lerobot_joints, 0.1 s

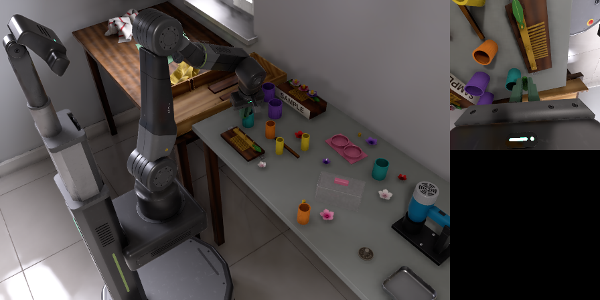R joints -9 21 98 20 56 -79, 468 65 103, 7 30 -95, -98 22 0, 10. Torso joints 352. Base. Camera -240 -916 1068, 39 62 -69, 82 -57 -5
{"j1.pos": -8.8, "j2.pos": 20.7, "j3.pos": 97.9, "j4.pos": 19.9, "j5.pos": 56.3, "j6.pos": -78.8, "grip.pos": 9, "t1.pos": 351.5, "forward.pos": 0.0, "left.pos": 0.0, "turn_left.pos": 0.0}

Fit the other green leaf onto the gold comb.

{"j1.pos": -9.8, "j2.pos": 21.6, "j3.pos": 99.8, "j4.pos": 21.4, "j5.pos": 55.9, "j6.pos": -87.2, "grip.pos": 6, "t1.pos": 351.5, "forward.pos": -0.1, "left.pos": -0.2, "turn_left.pos": 0.0}
